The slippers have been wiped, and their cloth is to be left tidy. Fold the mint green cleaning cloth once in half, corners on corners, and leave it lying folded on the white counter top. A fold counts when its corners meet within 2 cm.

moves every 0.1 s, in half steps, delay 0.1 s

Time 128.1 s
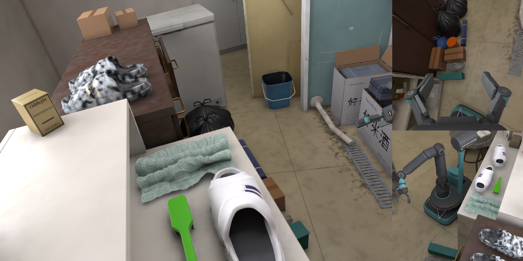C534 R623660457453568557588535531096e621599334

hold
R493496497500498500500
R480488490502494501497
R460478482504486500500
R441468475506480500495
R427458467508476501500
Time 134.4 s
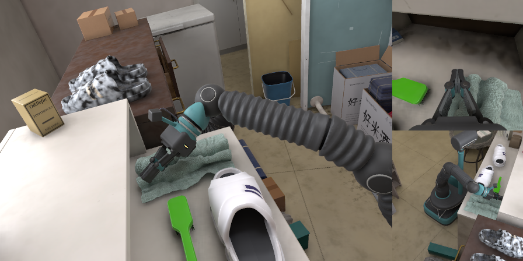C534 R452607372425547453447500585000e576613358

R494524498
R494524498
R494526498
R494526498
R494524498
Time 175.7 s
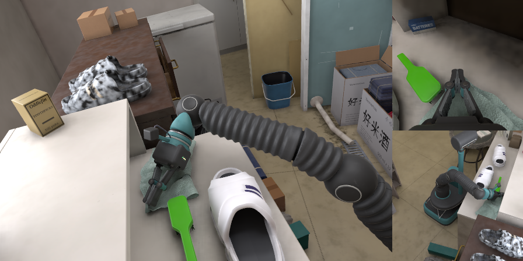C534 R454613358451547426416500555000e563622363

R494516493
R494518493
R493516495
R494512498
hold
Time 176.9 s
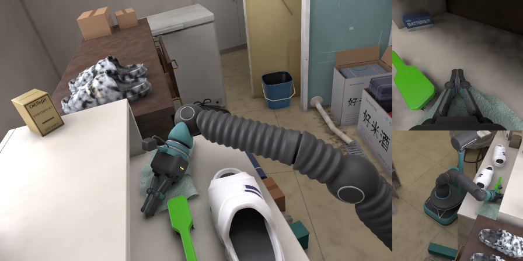C534 R452618356451547426417500555000e564621361

R516464515
R524458527500500500524
R535460537
R538468541498500499530
R532476532
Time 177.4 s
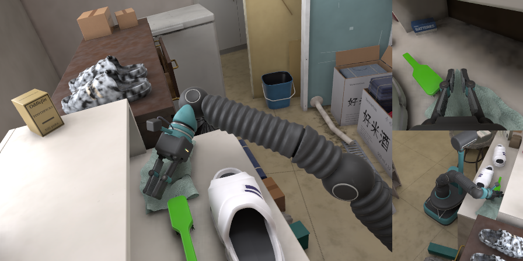C534 R457609362451547426417500555023e563623364

R522484521500500500500
R511492511
hold
hold
hold
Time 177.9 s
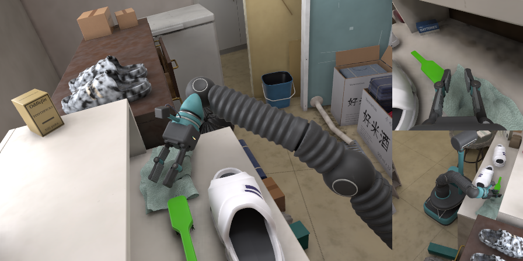C534 R461606367451547426417500555030e565623367

R494508493
R485516488502500501495
R477524482502498501500
R471530480501498503494
R475532482
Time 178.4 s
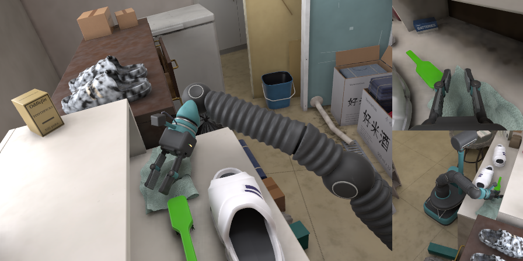C534 R458610364452547426416499554029e564623366

R484524485
R490522492
R494522493
R498520495
R498516495502500501493
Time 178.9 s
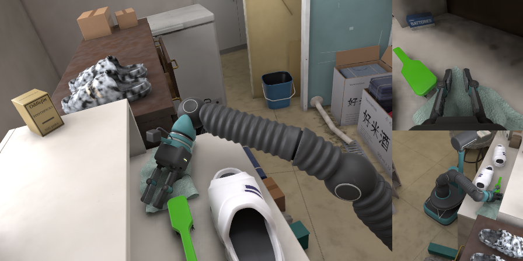C534 R454617361451547426416498554024e564622364

R499510497
R499502497500500500490
hold
R499502497
R499502497
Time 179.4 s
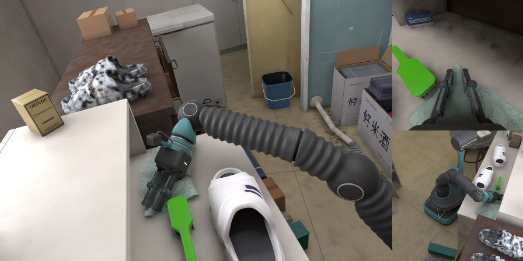C534 R454618360451547426416498554014e565621363

R499502497500500500497
hold
hold
hold
R500490500501500498510
R501478503499500497524
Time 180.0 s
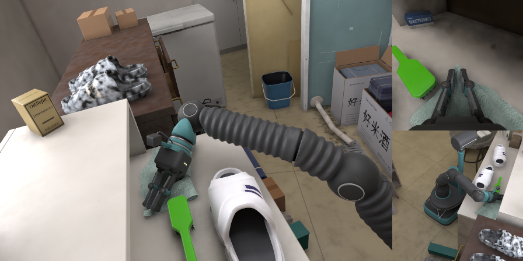C534 R454618360451547426416498554012e565621363

R506466507499502497500
R512460513499504497540
R523458522498508499533
R529460529498510499524
R529464524500508500500
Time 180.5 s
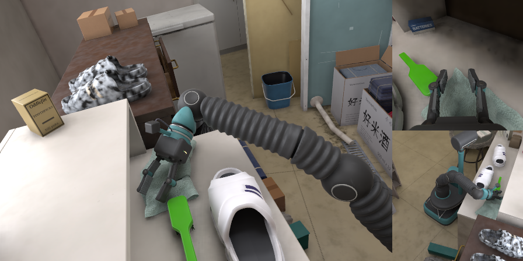C534 R456610363450547427418500557053e563623365

R519478518500506500500
R512488509
hold
hold
hold
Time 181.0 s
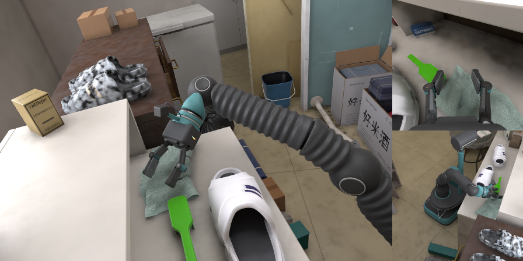C534 R460605367446547430421500561060e567620365

R493498497502506501504
R483498493503514499513
R473496487503522497500
R467494487504530495518
R463494485504532495500
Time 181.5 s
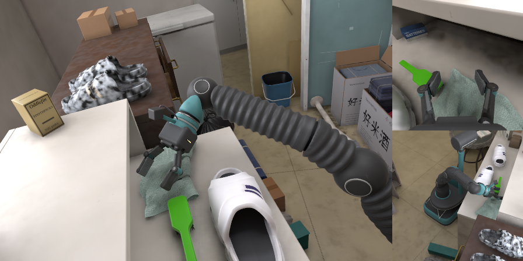C534 R456604365439549437428500570076e568619363

R463494485504532495504
R468498487504526495500
R480496492503520497500
R491498496
R497498497
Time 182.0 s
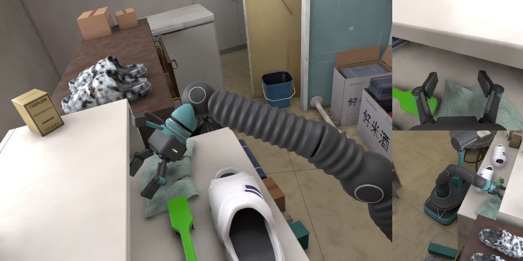C534 R448603362429553454446500584085e569616356

hold
hold
hold
R504504500499494502492
R507508498499488504475
R510514496499478504500
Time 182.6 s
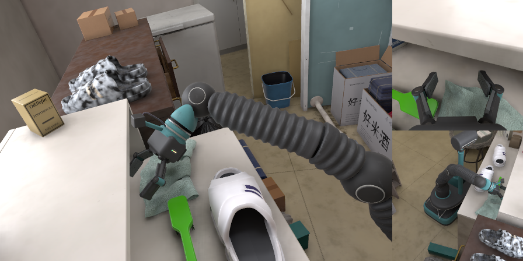C534 R448604362429553453445500583085e570616356

R511518494499472504460
R513524494497468503470
R515522495496468505472
R513522494498468506500
R511522494499470504487
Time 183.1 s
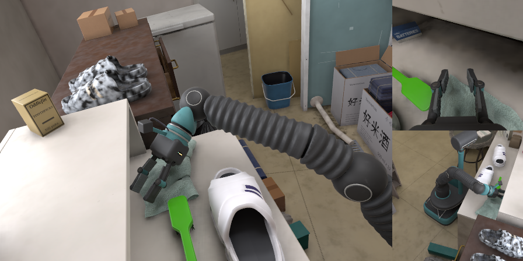C534 R451609360441549436427499568035e566619360

R509522495497478503500
R506520496497486501500
R501520496
R499524497500498500500
R500522496
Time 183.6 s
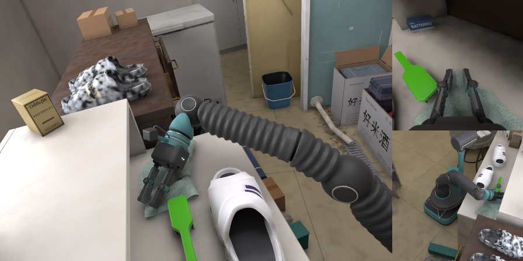C534 R453614359451547426416498554022e562623363

R499520497
R501512498
hold
R500502500
R500502500501500498492
